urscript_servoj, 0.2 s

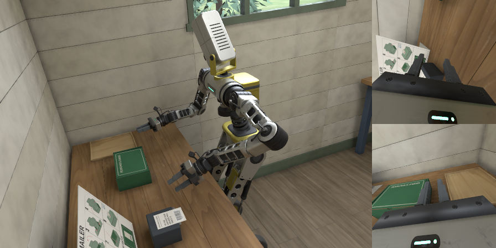R joints 4 32 -31 121 -30 -41 58, 509 -168 156, 99 10 -12, 11 -99 0, 18. L joints 12 88 -54 129 -23 -38 21, 425 335 107, 88 -7 -46, -47 -8 -88, 49. Torso joints 407. Base. Camera 556 1304 892, -19 -87 -45, -96 27 -10
servoj([0.0709, 0.5512, -0.5331, 2.1071, -0.5282, -0.7235, 1.0054]) # right
rq_move(213) # right
servoj([0.2140, 1.5403, -0.9498, 2.2477, -0.4099, -0.6702, 0.3725]) # left
rq_move(141) # left
set_torso([0.407])
set_base([0.000, 0.000, 0.0000])

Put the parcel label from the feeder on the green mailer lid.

servoj([0.0712, 0.5504, -0.5334, 2.1072, -0.5280, -0.7248, 1.0048]) # right
servoj([0.1320, 1.6511, -1.0220, 2.1759, -0.8253, -0.7200, 0.7827]) # left
rq_move(155) # left
